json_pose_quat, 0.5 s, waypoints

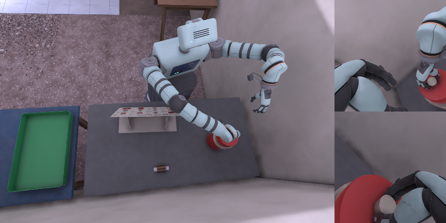R 608 96 234, 1 2 -100, 29 96 2, 24, tips 15 21 104, 20 57 105, 6 57 105. L 519 163 470, 0 0 -100, -98 17 0, 39, tips 13 -13 104, 20 -65 106, 5 -65 105. Base. Camera 590 -414 1172, -26 21 -94, 38 92 10
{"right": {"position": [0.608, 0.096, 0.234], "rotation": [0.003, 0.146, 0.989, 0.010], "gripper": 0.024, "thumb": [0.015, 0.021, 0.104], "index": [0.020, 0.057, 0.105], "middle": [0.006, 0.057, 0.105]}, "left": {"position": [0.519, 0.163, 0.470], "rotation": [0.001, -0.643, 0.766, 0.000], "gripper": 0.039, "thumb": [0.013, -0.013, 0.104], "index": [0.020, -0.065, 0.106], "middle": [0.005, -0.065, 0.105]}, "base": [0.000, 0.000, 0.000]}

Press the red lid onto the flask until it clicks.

{"right": {"position": [0.607, 0.096, 0.228], "gripper": 0.009, "thumb": [0.016, 0.038, 0.099], "index": [0.019, 0.049, 0.103], "middle": [0.005, 0.050, 0.102]}, "left": {"position": [0.518, 0.162, 0.471], "rotation": [0.002, -0.643, 0.766, 0.000], "index": [0.020, -0.065, 0.105]}}
